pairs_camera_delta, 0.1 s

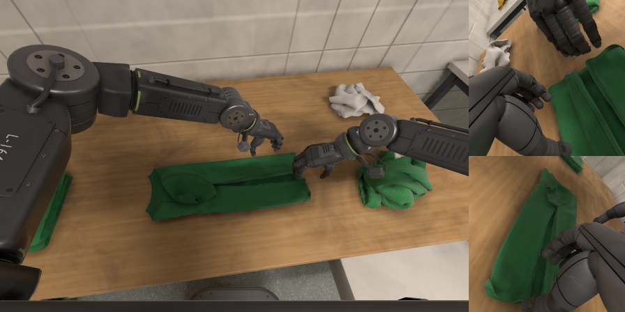R 205 51 608, 0 57 82, -100 -5 3, 52, tips 13 7 105, 18 72 105, 3 72 105, -10 72 102, -23 74 92. L 86 -17 642, 0 57 82, -95 24 -18, 52, tips 12 -7 104, 18 -72 105, 3 -71 105, -11 -72 102, -23 -74 92. Base. Head 0 55. Camera 1425, 0 -57 -82

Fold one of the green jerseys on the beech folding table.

R: position x=-5 y=+6 z=+6 rotation rx=-0.1 ry=-3.1 rz=-5.1 grip=+2 thumb thumb_x=+0 thumb_y=-1 thumb_z=+0 index index_x=+0 index_y=+0 index_z=+0 middle middle_x=+0 middle_y=+1 middle_z=+0 ring ring_x=+0 ring_y=+2 ring_z=+0 little little_x=+0 little_y=+1 little_z=+0 | L: position x=+29 y=+3 z=+10 rotation rx=-0.1 ry=+2.9 rz=+3.4 grip=+2 thumb thumb_x=+0 thumb_y=+1 thumb_z=+0 index index_x=+0 index_y=-1 index_z=+0 middle middle_x=+0 middle_y=-2 middle_z=+0 ring ring_x=+0 ring_y=-1 ring_z=+0 little little_x=+0 little_y=-1 little_z=+0
